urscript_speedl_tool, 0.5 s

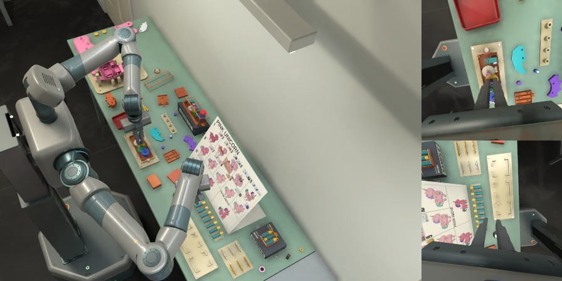R -17 1453 726, 0 100 0, -97 0 -24, 24. L -278 1555 1094, 3 100 -6, 88 0 48, 10. Base. Camera 2421, 3 81 58, 100 -4 0

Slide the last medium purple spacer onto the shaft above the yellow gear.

speedl(in_tool([0.000, 0.000, 0.000, 0.00, 0.00, 0.00]), a=5) # right
rq_move(208) # right
speedl(in_tool([0.001, -0.001, 0.005, 0.00, 0.00, 0.00]), a=5) # left
rq_move(255) # left
set_base([0.000, 0.000, 0.000])
